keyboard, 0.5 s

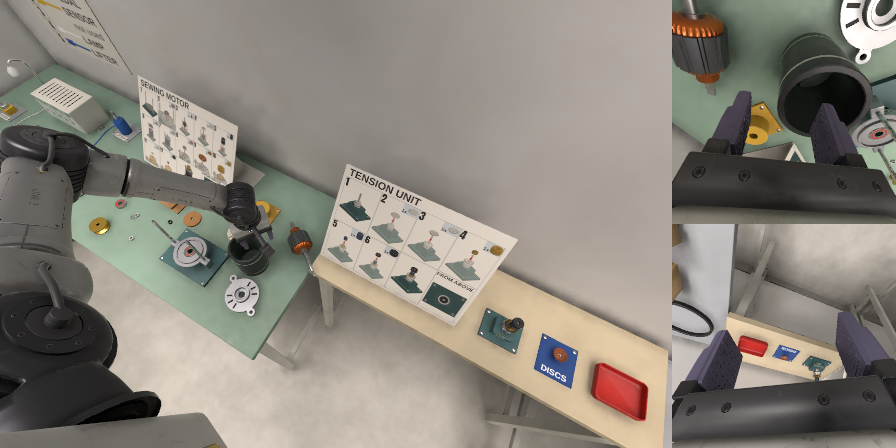R 479 623 -311, 12 98 13, -99 13 -2, 94. L -218 773 387, 1 100 1, -91 1 -41, 60. Base. Head 45 61. Camera 1731, 0 88 48, 100 0 0

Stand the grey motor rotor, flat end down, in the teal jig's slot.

L> d33 r13 w11 i2 l9 z20
